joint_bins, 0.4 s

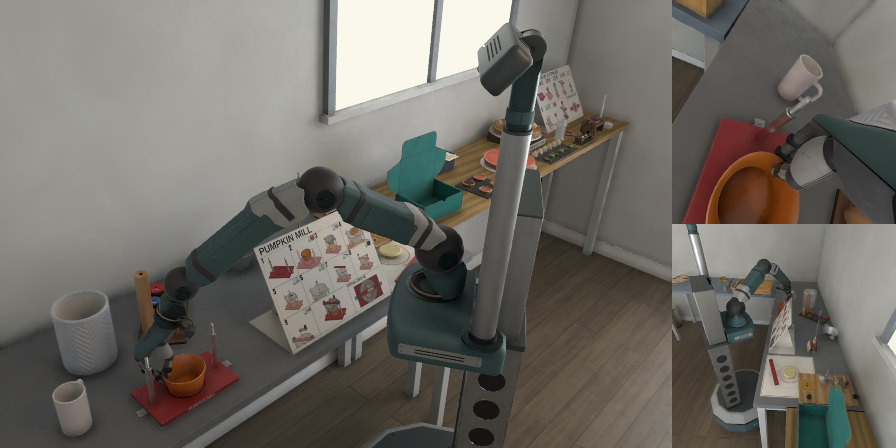R joints -29 51 77 28 0, 623 331 48, -20 -11 -97, 85 47 -23, 0, tips 15 39 123, 24 51 125, 6 49 125. Torso joints 569. Base. Camera 5 1279 1039, 20 -85 -48, -97 -24 2

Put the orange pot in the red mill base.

129 129 128 127 129 1 128 128 128 129 129 129 128 128 128 128 128 128 128
